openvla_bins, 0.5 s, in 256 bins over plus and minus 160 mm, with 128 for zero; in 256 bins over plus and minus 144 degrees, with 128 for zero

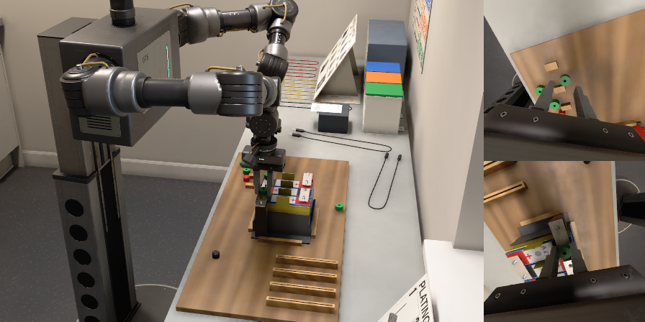R 59 78 1675, 1 88 47, -97 -11 22, 22. L 70 -36 2024, 1 88 47, 77 30 -57, 38. Base. Camera 1009, -1 -88 -48

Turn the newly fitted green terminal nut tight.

128 128 128 128 172 152 29 128 128 128 128 128 128 88 128 128 128
